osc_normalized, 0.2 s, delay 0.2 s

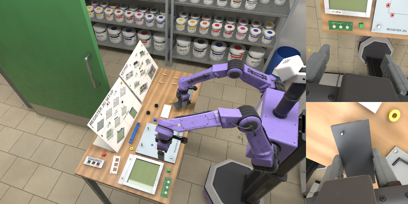R 600 -148 64, 0 0 -100, 74 -68 0, 53. L 527 368 316, 0 0 -100, 0 -100 0, 94. Base. Camera 346 833 1321, 28 -56 -78, -91 -40 -4

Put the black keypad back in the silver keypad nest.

[0.012, -0.119, 0.001, 0.001, 0.000, -0.443, 0.08, 0.000, 0.000, 0.000, 0.000, 0.000, 0.000, -1.00, 0.000, 0.000, 0.000]
